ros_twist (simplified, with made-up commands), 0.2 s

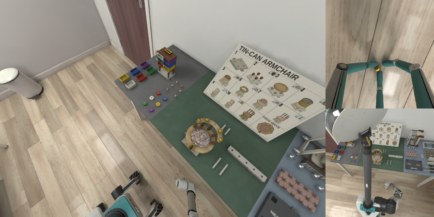R 512 -160 12, 0 0 -100, -96 26 0, 16, tips 0 -13 200, 12 7 199, -15 9 200. Base. Camera 488 41 1454, 30 33 -89, 74 -68 -1

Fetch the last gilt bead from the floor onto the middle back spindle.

twist: {linear: {x: 0.000, y: 0.000, z: 0.000}, angular: {x: 0.00, y: 0.00, z: 0.00}}
gripper: {position: 0.011}
thumb: {thumb_x: 0.000, thumb_y: 0.008, thumb_z: -0.009}
index: {index_x: -0.017, index_y: -0.007, index_z: -0.010}
middle: {middle_x: 0.021, middle_y: -0.009, middle_z: -0.013}
cmd_vel: {linear: {x: 0.000, y: 0.000}, angular: {z: 0.00}}
